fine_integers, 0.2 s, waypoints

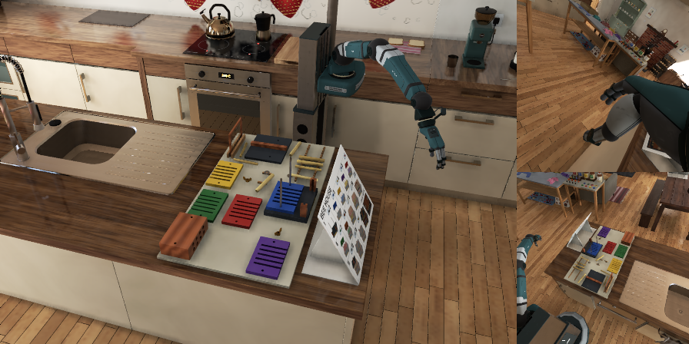R 594 -580 152, 17 6 -98, 47 -88 3, 71, tips 16 4 124, 21 90 125, 4 90 125. Base. Camera 566 -2248 1227, -33 74 -59, 92 39 -2
59354,-57965,15196,-30205,-7668,-2781,7085,1552,393,12417,2087,8968,12537,392,8988,12516,0,0,0

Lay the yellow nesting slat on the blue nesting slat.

59363,-57962,15200,-30223,-7654,-2774,7110,1558,358,12415,2085,8989,12536,387,9034,12505,-399,-1,57
